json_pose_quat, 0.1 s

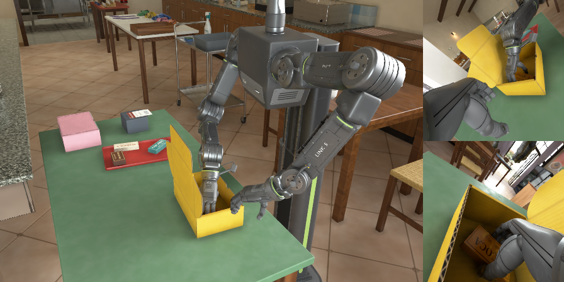R 329 190 21, 0 0 -100, 42 91 0, 57, tips 13 4 105, 18 74 105, 3 74 105, -10 75 102, -23 75 92. L 276 369 152, 13 -11 -99, -74 64 -17, 52, tips 13 -7 105, 18 -72 105, 3 -72 105, -10 -73 102, -23 -75 92. Base. Camera 611 1112 796, -26 -85 -46, -96 29 0
{"right": {"position": [0.329, 0.190, 0.021], "rotation": [0.000, 0.217, 0.976, 0.000], "gripper": 0.057, "thumb": [0.013, 0.004, 0.105], "index": [0.018, 0.074, 0.105], "middle": [0.003, 0.074, 0.105], "ring": [-0.010, 0.075, 0.102], "little": [-0.023, 0.075, 0.092]}, "left": {"position": [0.276, 0.369, 0.152], "rotation": [0.037, -0.414, 0.906, -0.078], "gripper": 0.052, "thumb": [0.013, -0.007, 0.105], "index": [0.018, -0.072, 0.105], "middle": [0.003, -0.072, 0.105], "ring": [-0.010, -0.073, 0.102], "little": [-0.023, -0.075, 0.092]}, "base": [0.000, 0.000, 0.000]}

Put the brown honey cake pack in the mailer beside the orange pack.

{"right": {"position": [0.329, 0.190, 0.035], "gripper": 0.058, "little": [-0.023, 0.076, 0.091]}, "left": {"thumb": [0.013, -0.007, 0.104], "middle": [0.003, -0.071, 0.105], "ring": [-0.011, -0.072, 0.102]}}
